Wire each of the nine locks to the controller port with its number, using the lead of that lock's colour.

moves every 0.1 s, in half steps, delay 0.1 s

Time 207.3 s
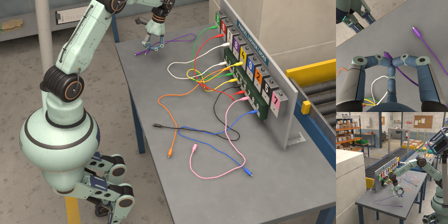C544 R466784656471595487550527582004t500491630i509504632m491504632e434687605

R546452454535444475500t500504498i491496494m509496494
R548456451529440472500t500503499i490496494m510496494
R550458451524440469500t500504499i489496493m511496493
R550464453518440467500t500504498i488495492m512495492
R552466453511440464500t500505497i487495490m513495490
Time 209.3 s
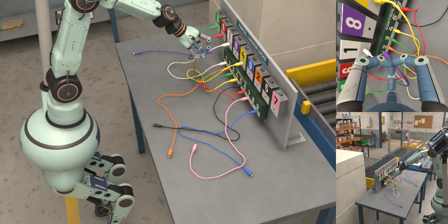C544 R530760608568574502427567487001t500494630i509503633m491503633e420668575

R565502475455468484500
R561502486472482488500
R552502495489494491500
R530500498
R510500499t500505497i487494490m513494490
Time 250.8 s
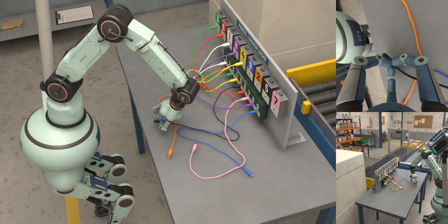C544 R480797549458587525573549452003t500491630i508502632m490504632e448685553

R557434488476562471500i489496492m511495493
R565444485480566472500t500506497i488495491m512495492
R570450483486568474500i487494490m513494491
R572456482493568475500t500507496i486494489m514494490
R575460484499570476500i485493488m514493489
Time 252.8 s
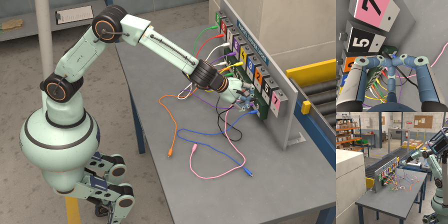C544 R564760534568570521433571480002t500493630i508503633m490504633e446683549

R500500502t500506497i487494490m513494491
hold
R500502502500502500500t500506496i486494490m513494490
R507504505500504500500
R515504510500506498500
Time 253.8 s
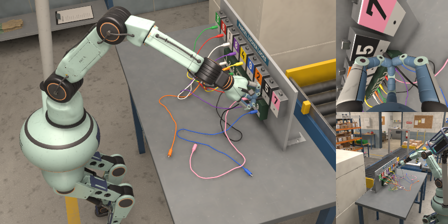C544 R569761536570569517433572484001t500493631i508503634m490504633e448685551

R513500504
R515500506
R519500506t500507495i486493488m514494489
R521500507t500507495i484491487m515492488
R525500509t500508495i483490485m517491486
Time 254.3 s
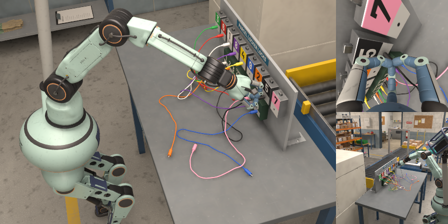C544 R572760537570570517432572484001t500494630i508505633m491505633e450687550

R523502507t500508494i482489484m517491485
R523502507i482489485
R523504509
Rt500507495m517489486
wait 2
R509504505500502500500t500505496i483488487m516489488
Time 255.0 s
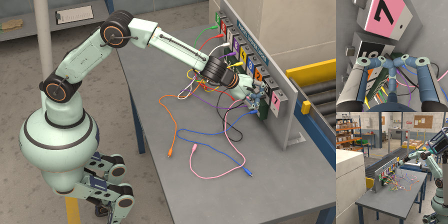C544 R573760537570570517432572483001t500496629i508507633m491507632e452689550

R500504502500502502500t500498500i492493493m508493494
R498502502t500491503i502500498m499499499
R500498502t500489503i506503499m495502500
R498488500t500489504i506504500m494504501
R490480497500502498500t500493502i505503501m495503501
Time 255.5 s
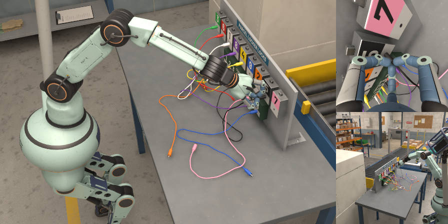C544 R573760538569570517432571484010t500487632i512507632m489506632e451688551

R481470494t500498500i502501500m498501500
R473462491498502498500t500501500
R457466481490502499500t500501500i499500500
R445476469478500503500
R443500451459492507500
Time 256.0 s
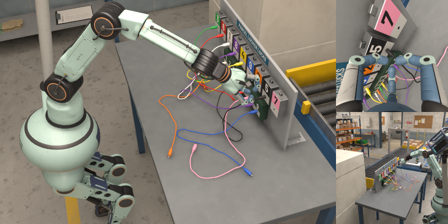C544 R565752534570570512432571481017t500484633i514508632m486508632e444681552

R451524434443484513500
R468546426438478518500
R482562424438476522500
R490574425439472528500
R496580426442470532500
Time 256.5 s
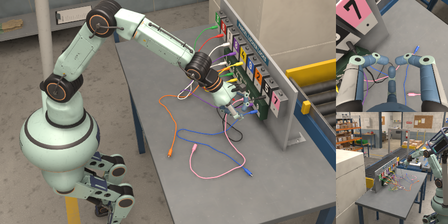C544 R554762515559579484431539439017t500484633i514508633m486508632e441679552

R503588427444470536500
R505594429447472539500
R508596436453474538500
R509592446462478535500
R509576462475486523500
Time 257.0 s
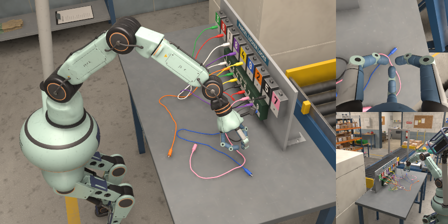C544 R554788494537582457450479416017t500484633i514508633m486508632e458697546

R507556479487494512500
R505530491
R502510498498500502500
hold
hold
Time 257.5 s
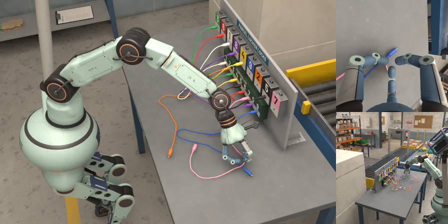C544 R555796491534582453453472416017t500484633i514508633m486508632e463703545

R512510482500498500500t500497500i503502500m497502500
R524520469500496500500
R524528469500496500500
R515528478500494500500
R509524489i501500500
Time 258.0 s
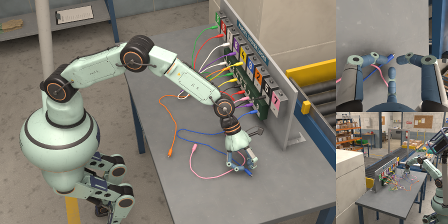C544 R560801485535582455456471415023t500481633i517510633m483510632e466710541

R505520495500496500500
R502516498
R500510500
R497504504
R495502509
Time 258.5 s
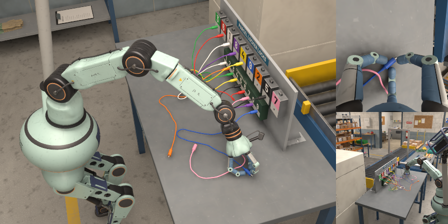C544 R560805484535582455458471414024t500481633i517510633m483510632e467712540

R492502513
R490504515t500503500i497498500m503498500
R492506513t500504498i495497497m505497497
R495508507t500507496i490494494m510494494
R498508502500500500500t500509495i488493492m511493492
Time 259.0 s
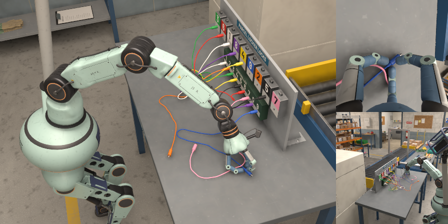C544 R559805488536582455458472414016t500485631i514508631m486508631e466710542

R498506500i490494494m509494494
Rt500505499i496498499m505496498
Rt500504499i500500502m502496500
Rt500508496i495498498m507494496
Rt500510494i492496495m510492493
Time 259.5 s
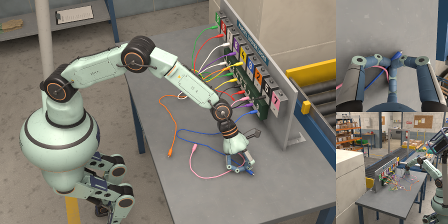C544 R558805488536582456458472414002t500489631i506502627m493507629e466710542

Rt500511493i491496494m510491492
Rt500511493i491496494m510491492
Rm509491493
Rt500510494i490496493
Rt500508495i490496493
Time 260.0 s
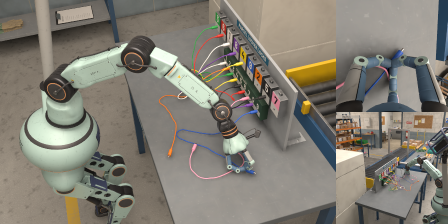C544 R558806488536582455458472414000t500492630i506502629m495506629e466710542

Rt500496503i499501504m499497503
R501494496
R505488493i498501503m500496503
R512488482i496500501m503496501
R517490474i495499500m504497500
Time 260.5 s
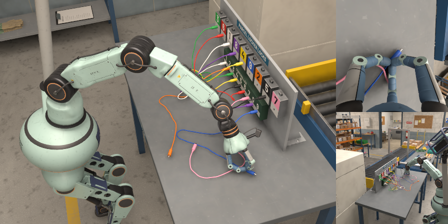C544 R559804487536582455458472414001t500488633i506502633m494504633e466709542

R513494478i494499499m505497499
R505498491t500503499i495499497m505497496
Rt500505498i493498495m507496494
R500500500t500505497i493498494m508496493
Rt500505497i492498494m509496493
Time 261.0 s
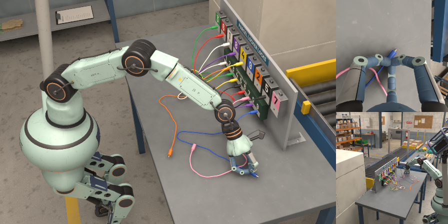C544 R561803484536582455458472414000t500490632i505501634m494502634e467712540

Ri491497494
R500496502500496500500t500503498i494499495m506497495
R502492502500488500500t500499499i501503498m500501497
R503492504500482500500t500495500i507506499m493505498
R504498503500480500500t500494501i508507500m492505500
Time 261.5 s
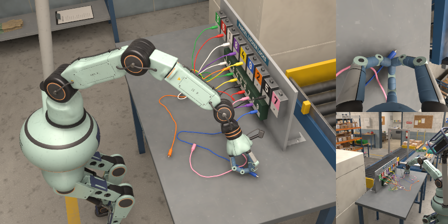C544 R561802484539582458465472411003t500489631i508503632m493504632e466710539

R504504503500484500500
R503512504
R500516502m499501500
R500516502
R500514500
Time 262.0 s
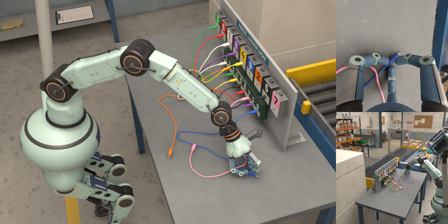C544 R562804485542582461471472409016t500484633i514508633m486508633e466710538

R500510500
R500506500m499500500
Rt500505500i496497500m504497500
hold
Rt500505500i496497500
Rt500505500i499500500m499500500
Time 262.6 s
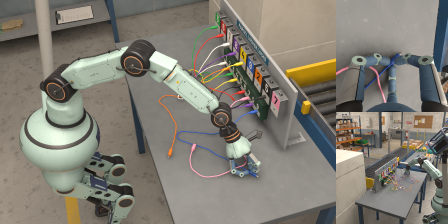C544 R562805485542582461471472409011t500488633i513507633m489507633e466711538

Rt500503497i494498496m505497496
Ri494497496
R500506498
Ri498498499
Ri499499501
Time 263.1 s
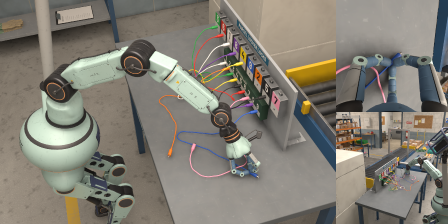C544 R562805485542582461471471409006t500489632i509505630m490507632e466711538

hold
Ri500500502m503497498
R500500500
R500490500
R503478496t500503498m503496497
R510472483t500504498i499499501m505496496
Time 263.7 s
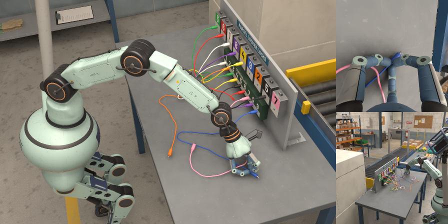C544 R562804485542582461471472409006t500489632i509505631m491506632e466711538

R518474469i495498497
R525476458t500505498m506496496
R528468454t500505497i494497496m507496495
R525454458t500506497m508495495
R520440469498500498500t500506496i496497498m508494494
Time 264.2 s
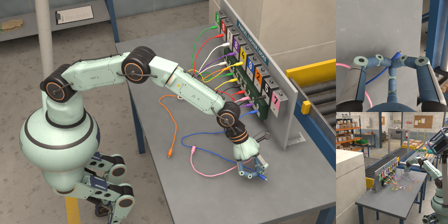C544 R568796476542582462471472408002t500490632i506503629m491506632e467715534

R510434485t500507496i495497497m509493493
R503440496t500508495i494496496m510493492
R500464500
R500492500i493496495m511492491
hold
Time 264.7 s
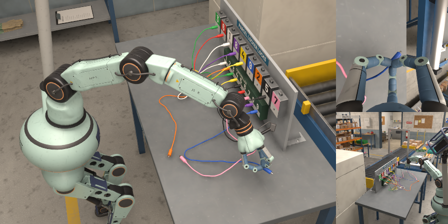C544 R569782473542582461471471409001t500491632i505503629m492506632e466714532

hold
hold
hold
hold
hold
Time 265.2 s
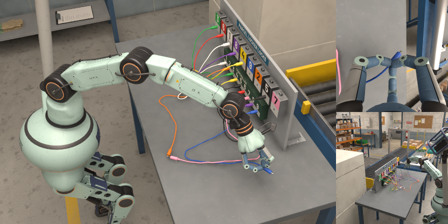C544 R570783473542582461471471409001t500491632i505503629m492506633e466714532

hold
R484476518500498502500
R467454541503494504500
R450438567502484502500t500509494i493495495m512491490
R441436586502474502500
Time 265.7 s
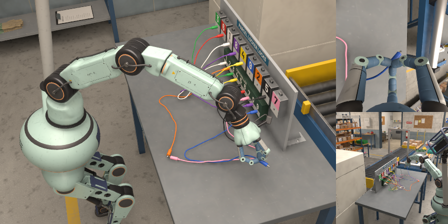C544 R565776479543582463475472407001t500491632i505503629m492506633e463707535

R438438599502468500500t500510493i491495494m513491489
R443444604499464496500t500512492i489494492m515490487
R448452612499462494500t500512491i489493491m516489486
R455460617499460494500t500513491
R463468620499460494500i488493490
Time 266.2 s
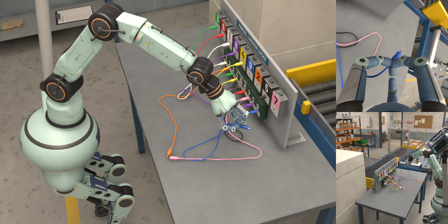C544 R549760510557580480507471405001t500491633i505503630m492506633e439678552

R470474625499458492500
R481484630499456492500
R491492630499456492500
R503502631499456492500
R517510627501458492500
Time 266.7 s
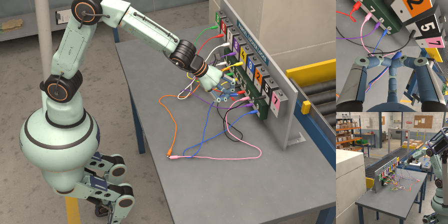C544 R545756542566575500537467413000t500492633i505504630m492507633e429671560

R533516617501462492500
R545518599501470492500
R550514572501480494500t500513490m517488485
R546508546501488496500
R529504520502494498500
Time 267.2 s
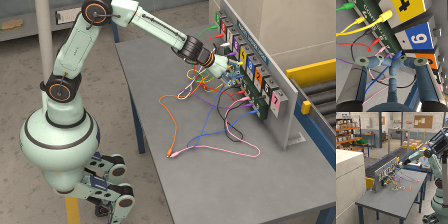C544 R555759568569570518557464426000t500492633i505503630m492506634e435674563

hold
hold
hold
R503500506503504504500
R505502509503508510500
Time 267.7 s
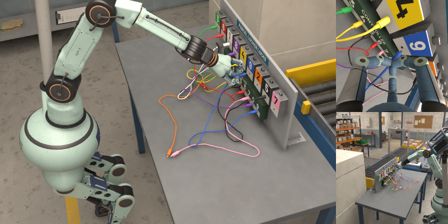C544 R557760570568571519557465426000t500492633i505503630m492506634e438676564

R507502509501508510500
R507502507501508508500
R506500503501506506500
R504500503
R506500503
